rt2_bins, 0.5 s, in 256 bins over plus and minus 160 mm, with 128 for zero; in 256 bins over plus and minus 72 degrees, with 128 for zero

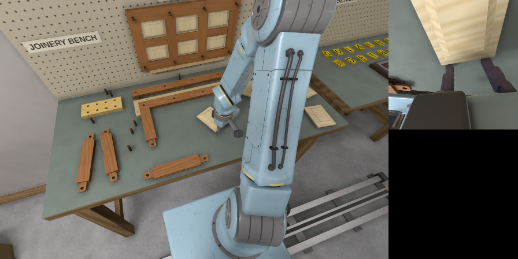R 408 -82 16, 0 0 -100, 42 -91 0, 48. Base. Camera 10 161 634, 56 -19 -80, -31 -95 0

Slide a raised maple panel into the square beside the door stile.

0 158 133 128 128 128 148 85 128 128 128
